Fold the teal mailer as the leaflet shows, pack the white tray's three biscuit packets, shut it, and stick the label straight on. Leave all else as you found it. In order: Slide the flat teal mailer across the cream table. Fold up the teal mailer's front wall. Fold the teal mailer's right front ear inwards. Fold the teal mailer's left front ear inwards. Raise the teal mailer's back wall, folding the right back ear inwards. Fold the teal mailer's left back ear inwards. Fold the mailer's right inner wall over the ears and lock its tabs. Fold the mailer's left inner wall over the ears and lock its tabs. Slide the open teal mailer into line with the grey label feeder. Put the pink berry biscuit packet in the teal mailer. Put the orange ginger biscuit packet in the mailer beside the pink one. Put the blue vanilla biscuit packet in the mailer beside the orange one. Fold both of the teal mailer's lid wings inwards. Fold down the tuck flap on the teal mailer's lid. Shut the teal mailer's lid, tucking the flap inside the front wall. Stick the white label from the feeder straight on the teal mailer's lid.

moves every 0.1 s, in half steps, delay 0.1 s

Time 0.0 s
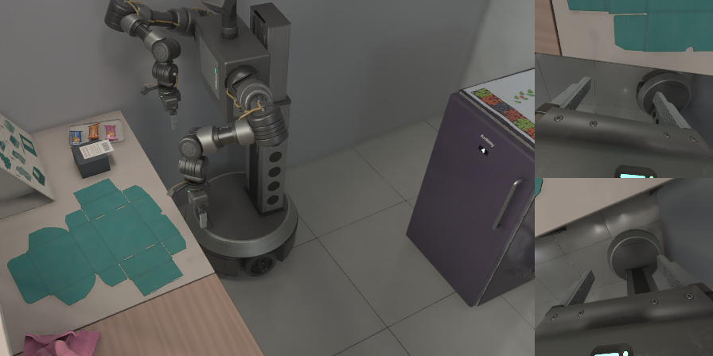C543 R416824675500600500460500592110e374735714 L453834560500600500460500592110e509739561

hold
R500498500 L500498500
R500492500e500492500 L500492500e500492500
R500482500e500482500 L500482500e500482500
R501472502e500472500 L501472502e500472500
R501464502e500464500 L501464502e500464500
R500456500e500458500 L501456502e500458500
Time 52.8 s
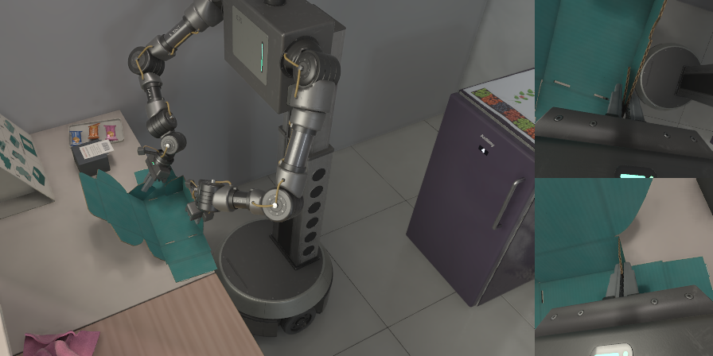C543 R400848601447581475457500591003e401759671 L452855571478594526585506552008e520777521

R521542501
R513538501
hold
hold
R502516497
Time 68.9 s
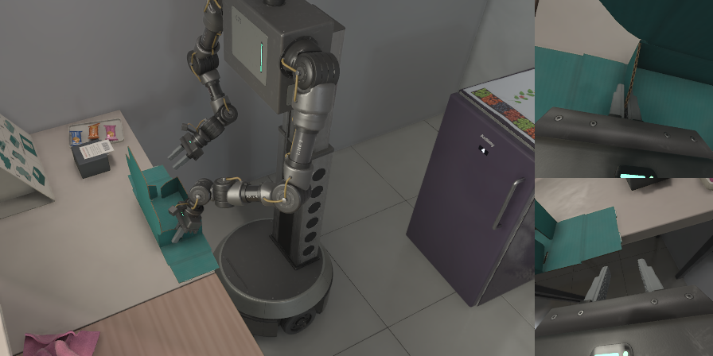C543 R416865653426557464456500590050e446783716 L432858551454585475453500588002e528789542

hold
hold
hold
R478502489500498500500
R458502480500494500500
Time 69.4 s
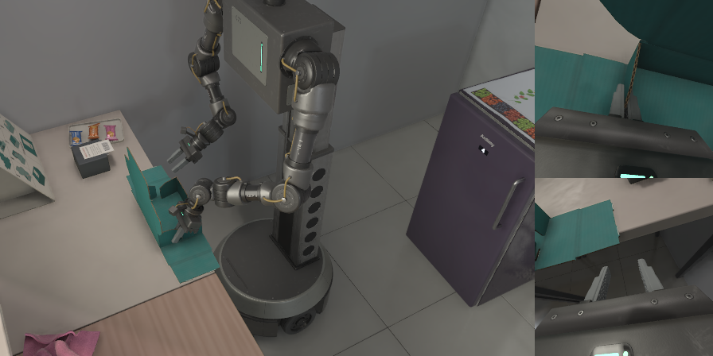C543 R415866652426557464457501590050e446783715 L432858551454585475452500588002e528789543

R449496477500494500500
R457484479497494498500
R475456483490498494500
R491430488483498490500e456462539
R503416483477500484500e455456545
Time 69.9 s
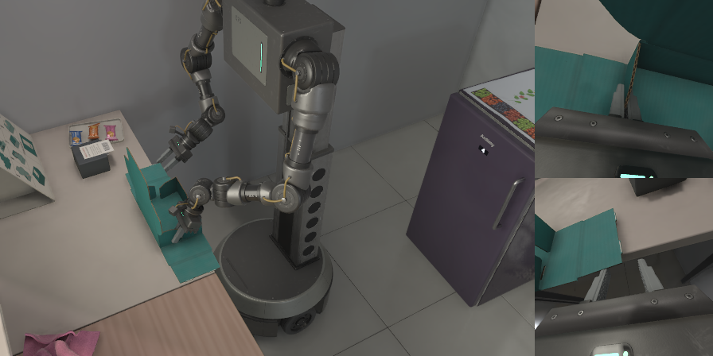C543 R407859648430558458454507588050e437778719 L432858551454585475451500587002e528789543

R508416475475498480500e456456543
R515420463472498476500e461458538
R519424453471496474500e462462529
R525434443473496470500e463466515
R530446434476494470500
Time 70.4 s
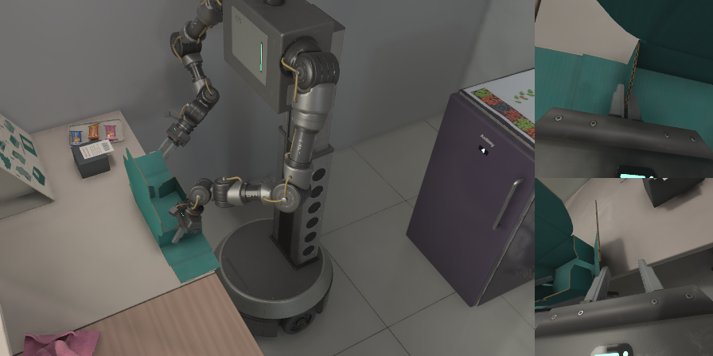C543 R410841640441560446456533584050e429770726 L432858551454585475451499587002e528789543

R532462423481490470500
R529478420483488469500
R514498422489488472500
R501514428491490476500
R499520432494490478500e459494455
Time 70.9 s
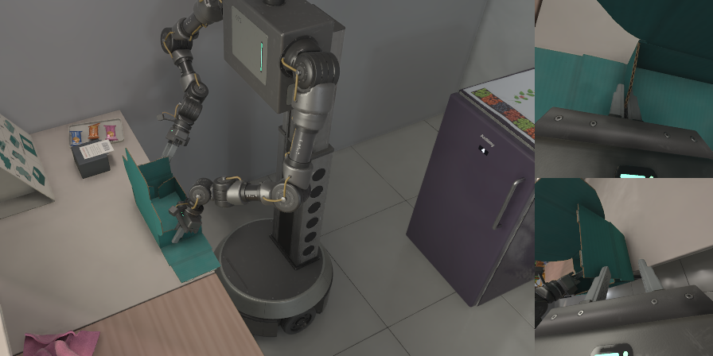C543 R416836621463564433461555574050e419765722 L432858551454585474451500587002e527789543

R506518439496488479500e464496455
R512516440498490485500e474502454
R512516444502492489500
R508510458
hold
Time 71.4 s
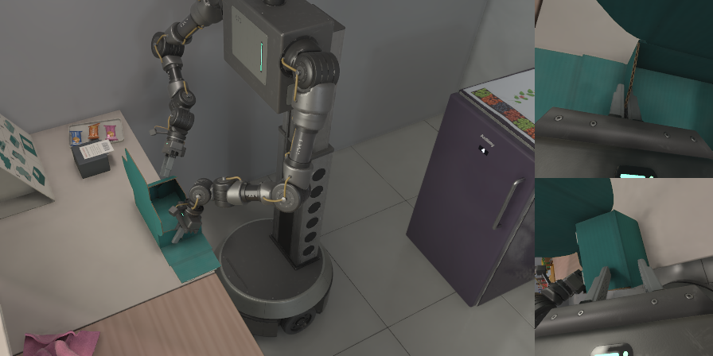C543 R418839608475566430463561570049e413766711 L432858551454585474451500587002e527789543

hold
hold
hold
hold
R494512490514496504500
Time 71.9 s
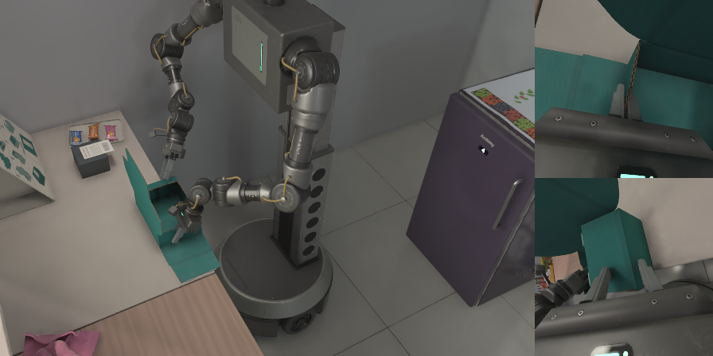C543 R418839607475567430463561570050e413766711 L432858551454585474451500587002e527789543

R491522483528492507500
R486528480537490508500
R487532483540490507500
R487534487540494507500
R488536493541496510500
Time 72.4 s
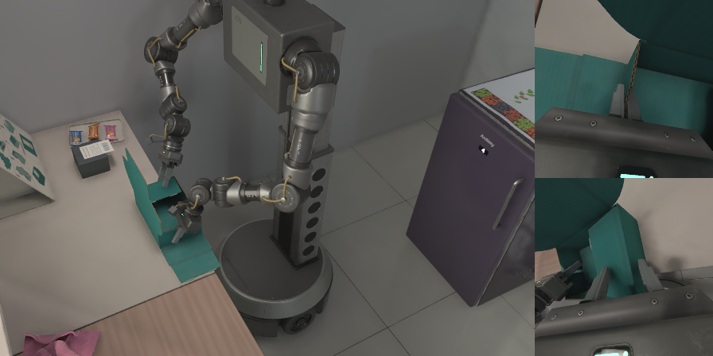C543 R416845604476582448454538581050e408766698 L432858551454585474451500587002e527789543

R484540495540498512500e497510424
R481550500540498515490
R476556502539500516500
R476550502535500519483
R483532506523500512500
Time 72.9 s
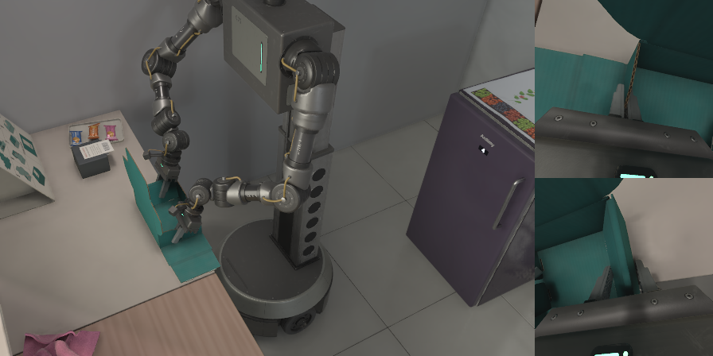C543 R411856603465590475451506587032e410770681 L432858551454585475451500587002e527789543

R490514506510500506481
R492506509
R494504510502500501490 L500508500
R498502503503500499492
R498500503503500499493
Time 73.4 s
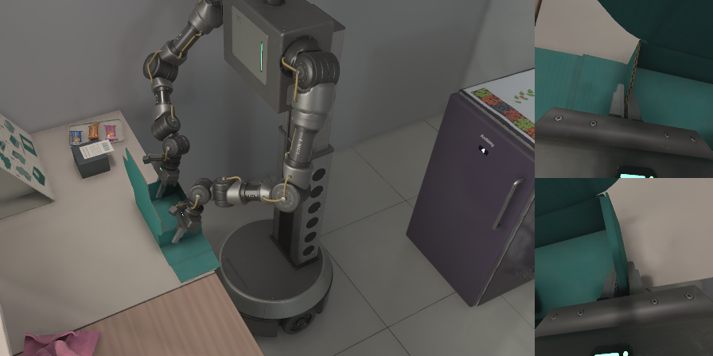C543 R410857604464591478451501587016e411770680 L432858551454585475452500587002e527789543

R497498501502500501484
hold
R499498497
hold
hold
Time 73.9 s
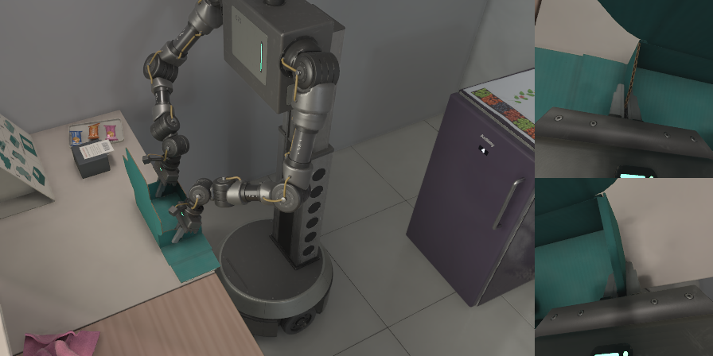C543 R410857604463591479451500587009e411771680 L432858551454585475451500587002e528789543

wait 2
R501506498498500499509
R501514498
R501520498
R501524498500500500509
R501528498e501502487
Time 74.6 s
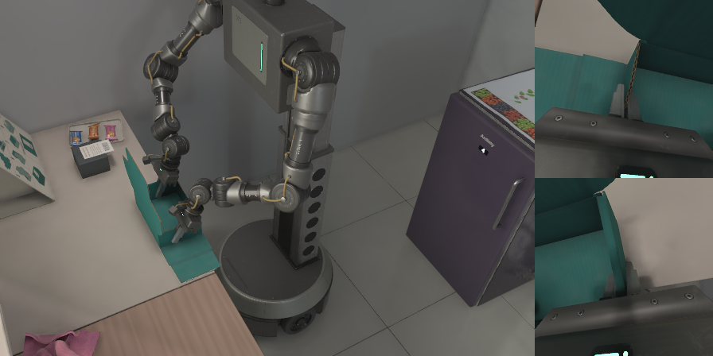C543 R410858604463591479450500587010e412771679 L432858551454585474451500587002e527788543

R499530497
R499532497
hold
hold
hold
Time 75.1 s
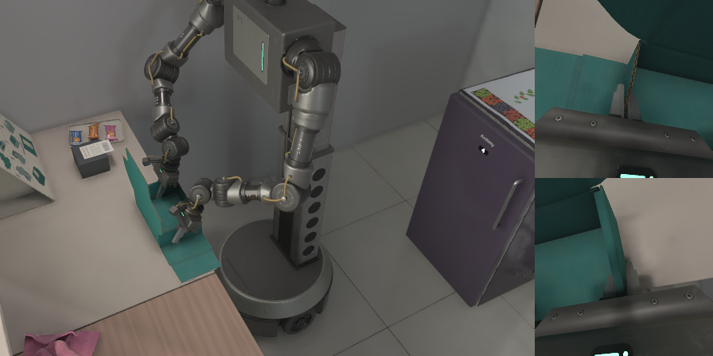C543 R410859605465591480450500587010e412771678 L432858551454585474451500587002e527789543

hold
L497504498500500500500
hold
hold
hold
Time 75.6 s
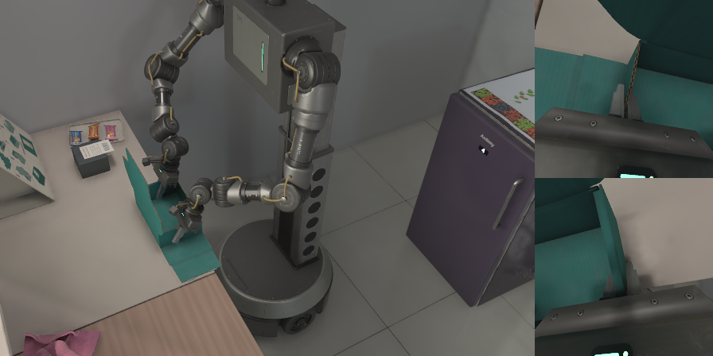C543 R410859605465592480450500587010e412771678 L432858551454585474451500587002e527789543

R497528498497502505490 L495504497500500500522
hold
hold
hold
L503490502503502499500
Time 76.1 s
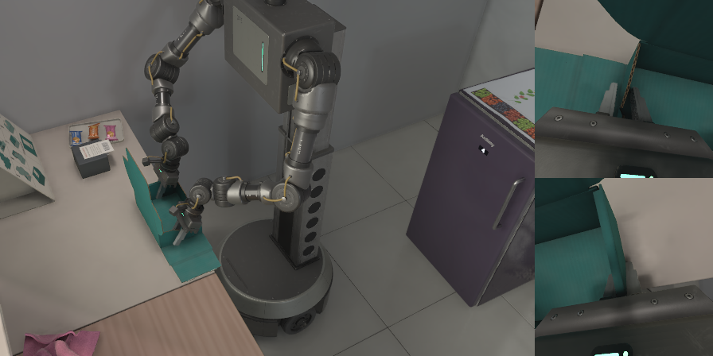C543 R410859605465592480450500587009e412771678 L432858551454585474451500587024e527789543

R498524496 L523458516513502498500
R498518496498500503500 L533426519521500501505
R499514497 L524404510525500513500
R499512497 L521410489521498524514
L539444462510496529500
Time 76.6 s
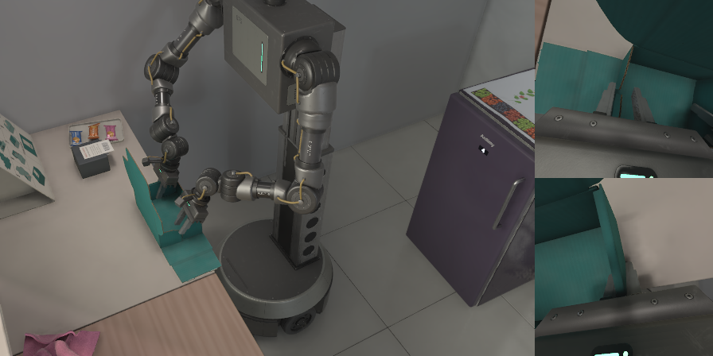C543 R410859605465592480450500587009e412771679 L438841553448584487452484586038e542790543

L561480443503494530512
L578504432499494530500
L585518432493494528500
L590534442483494520500e596468492
L591546456474496512500
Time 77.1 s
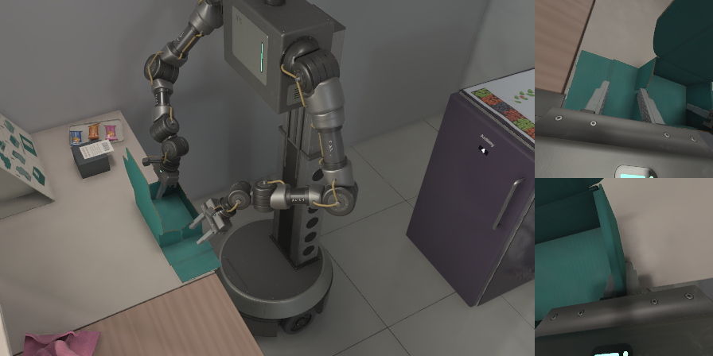C543 R410859604465592480450500587009e412771679 L454840540432571483453475584050e564784537

L591556468468496507500
L593562472465496505500
L594564474463496504500
L582554479468498502500
L547532488481498500500
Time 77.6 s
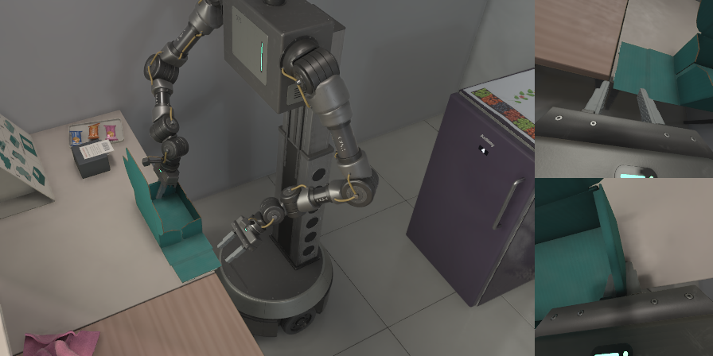C543 R410859604465592480450500587009e412771679 L479855532428559462452498587050e580781546

L515512495
hold
L497502498500500500500
hold
hold
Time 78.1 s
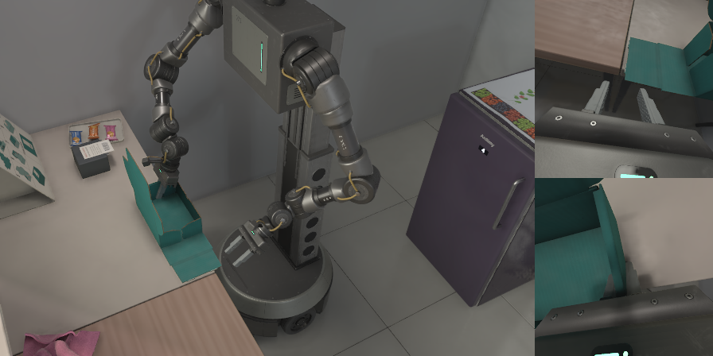C543 R410859604465592480450500587009e412771679 L481857532428557460451500587050e581781547

L491532495
L483560490
L470560480
L459534476
L459502476504498500500
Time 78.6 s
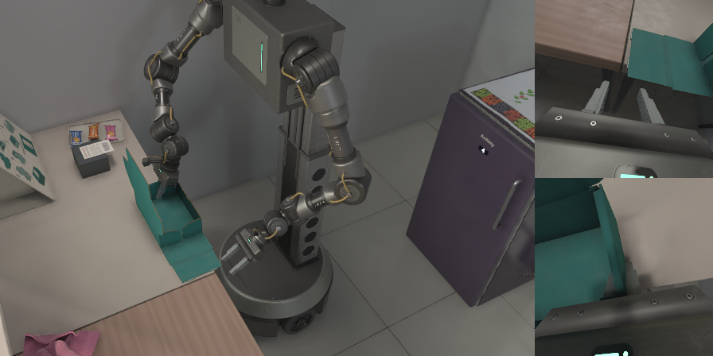C543 R410859604465592480450500587009e412771679 L478866529428557460451500587050e574784549

L466474482508500502500
L476442493515500506500
L483422506523500509500e536472454
L483414520531500511500e538468451
L478414529535502511500
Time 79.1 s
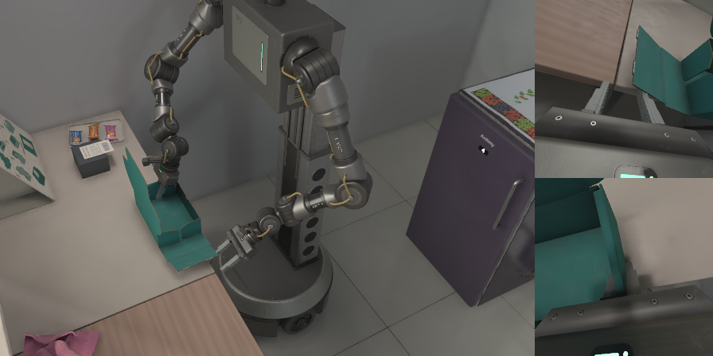C543 R410859604465592480451500587009e412771679 L471852528425558468451485586050e576781541

L470420543541504510500
L463428550541504506500
L456442562540506503500
L450458568539510500500
L442480566536512498500
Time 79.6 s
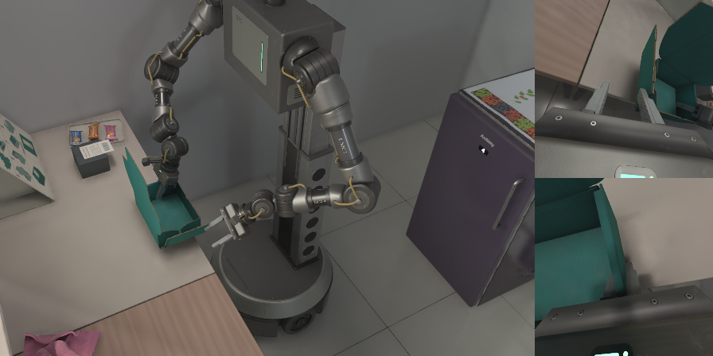C543 R410859604465592480451500587009e412771679 L463837540422562488455458579050e578777534

L440498555531512495500
L439514548527512493500
L443520541523512493500
L448520541518510492500
L452518541512508491500
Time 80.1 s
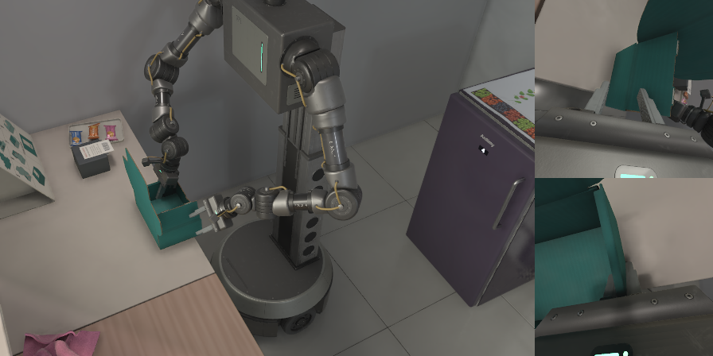C543 R410859604465592481451500587009e412771678 L450838552425565511460442571050e565780529

L461520535501508487500
L466522526488508481500
L472528516478506475500e437514509
L479532508472506472500
L484534500472506469500
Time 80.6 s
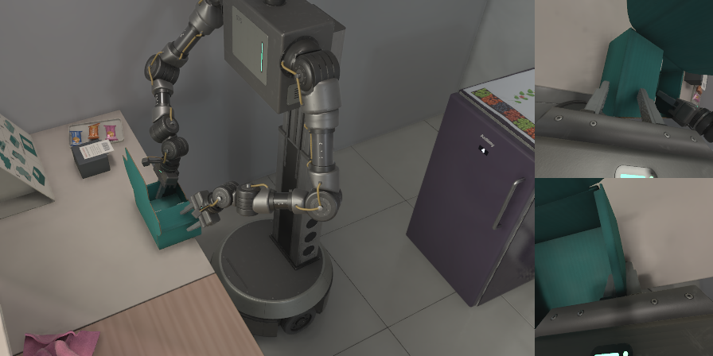C543 R410859604465592481452500588009e412771678 L441844559438578509456455578050e548785531

L487536495470504468500
L487544490469502470500
L488552488468502472489
L488554481466500475500
L490552478467500478481
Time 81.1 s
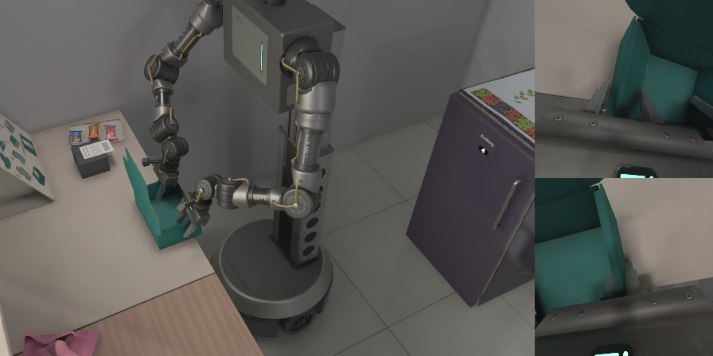C543 R410859604465592481451500587009e412771678 L438854557458590488451488587046e531786535

L493534480476500486500
L499516486490500494481
L504506486
L505506487498498499490
L503504495497500498492
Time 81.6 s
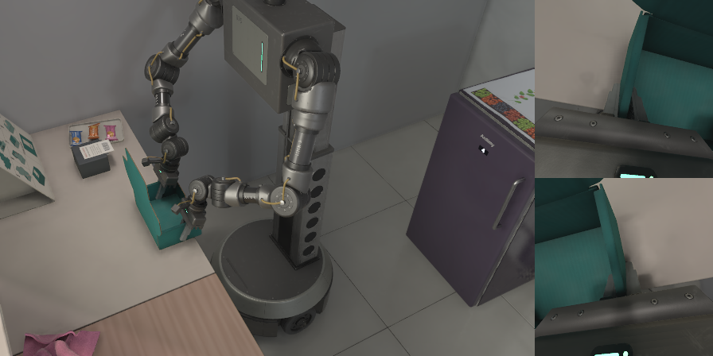C543 R410859604465592481451500587009e412771678 L438857555462590480451499587015e526786535

L502502497497500498492
L500500496498500499492
R500512500498498503500 L499500497500500500495
L498500499500498500495
hold
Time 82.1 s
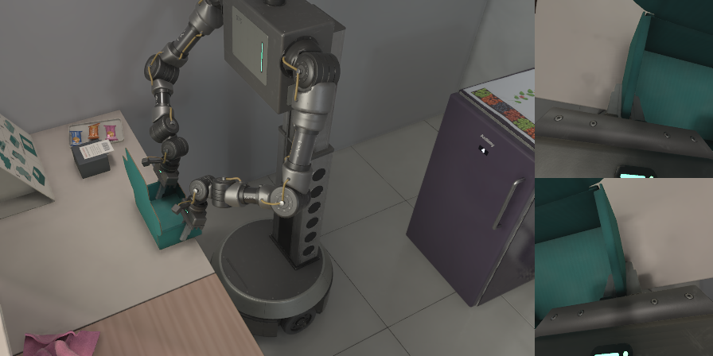C543 R410859604465592481451500587009e412771678 L438857554463590479451500587009e526785534

hold
hold
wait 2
L498508499501500498509
L498516499
L498522499
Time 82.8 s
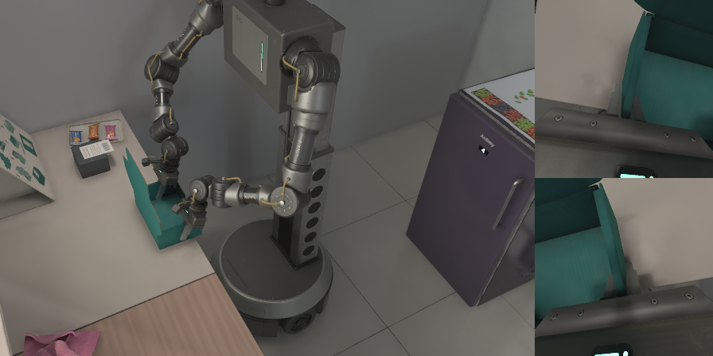C543 R410859604466592481451500587009e412771678 L438857554463591479451500587009e526785534

L498530499
L498530499500498500509
L498534499e489498498
L497532498
L497532498498500503500
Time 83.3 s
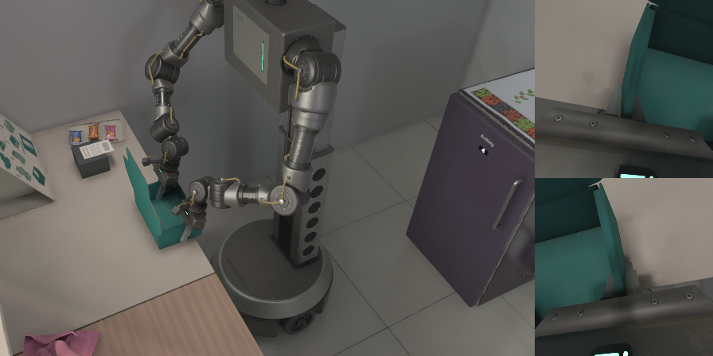C543 R410859604465592480451500587009e412771678 L439859554465591480451500587010e525786536

hold
hold
R498512499 L495530497
R499506497498498503500 L495516497
R494500494 L491504495
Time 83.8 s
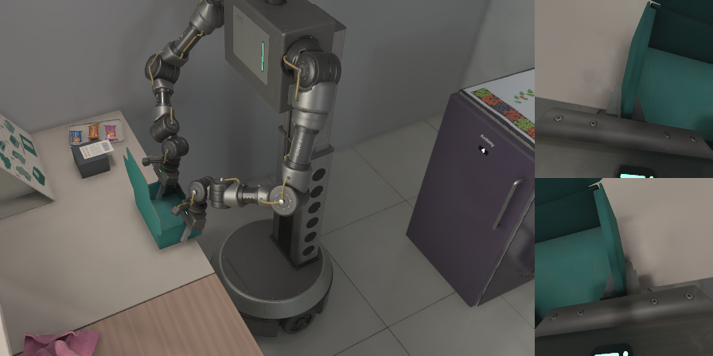C543 R410859604465591480451500587009e412771678 L439859554465591480451500587010e525786535

R470500487498498503500 L466502487
R443500478 L437502477
R429502474499500502500 L423504473
R426502472e482480471 L419506473499502502500
R423502473e482480468 L417506472
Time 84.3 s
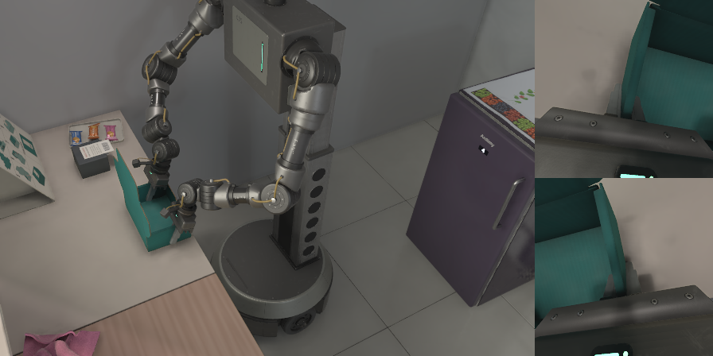C543 R400859600464591480451500587009e410770676 L428859550464591479451500587010e519785537

R426502472e484480468 L419506473
R427502473499500502500e490484466 L420506474
R427502473e492484463 L421506472
R426502472e492484458 L419506473499502502500
R430502473 L425506474
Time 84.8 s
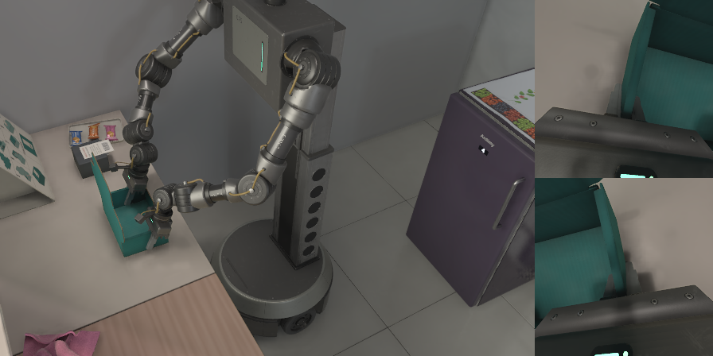C543 R380859594463591480452500588009e407764665 L408859543463591480452500588010e497779542

R453502481 L447506483
hold
R498502496499500502500
hold
hold
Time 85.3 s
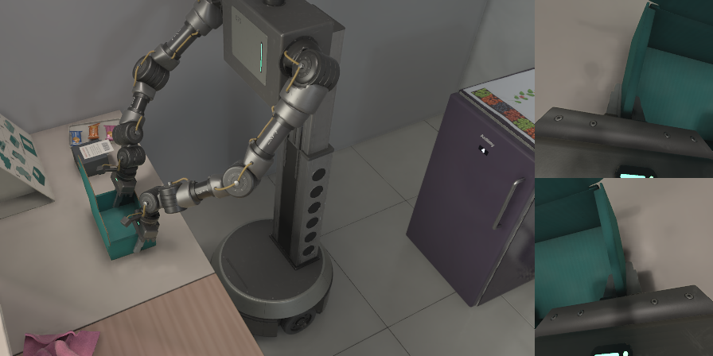C543 R374859592463591480453500588009e406763661 L401859541464591480453500588010e490775544

L500502500500500500500
hold
L498502499500500500500
hold
L500500500
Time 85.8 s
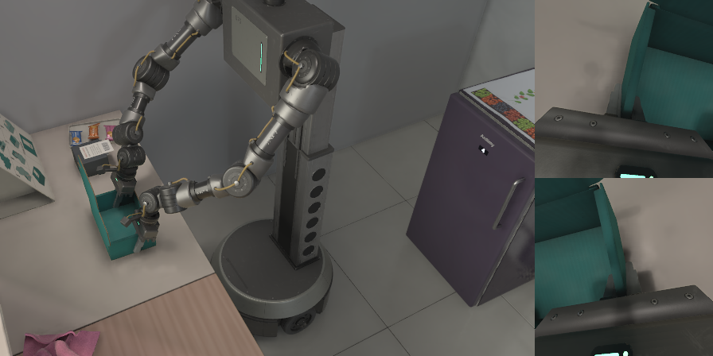C543 R374859591463591480453500588009e406763661 L401859541464591480453500588010e490775544

hold
hold
hold
R501502498497500501519 L500500500500500500516
hold
hold
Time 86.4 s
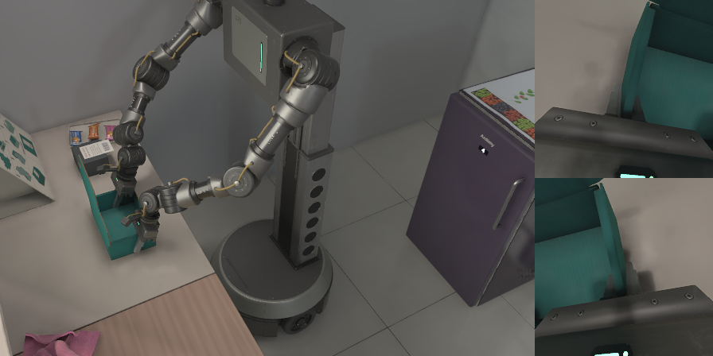C543 R374859591463591480453500588009e406763661 L401859541464591480452500588010e491775544

hold
R502494504 L502492501499500502504
R514458511499500506500 L509462508496500507500
R525416517497500510505 L521430512495500509500
R533392522494500510500e467478576 L530408516494500510500
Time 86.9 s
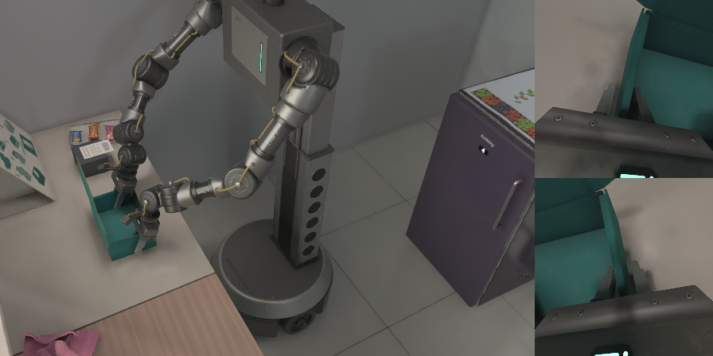C543 R375854592462590479452500588033e404762668 L402854542462590479452501588030e497778540

R530392527496498511500 L533400515496502511503
R514410539503488511500 L536402505494504515500
R494430550513478510506 L536404491493510517500
R478446561521472508500 L538408476492516521500
R472452567524468507500e468456542 L539406465490520524503e574480418
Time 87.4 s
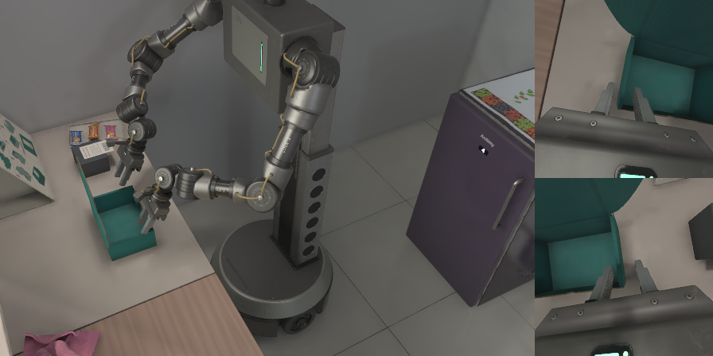C543 R379832601456587477444494583039e397756682 L411830543451584477457500590033e513780530

R470454570524466507500e467452543 L542408460488520528500
R472456571523466509506e471450545 L542406460488522528500
R472458571523466509500 L541406462491522527500
R469458572524466507500 L537412466492520525500
R469458572524466507500 L524444479494514518500
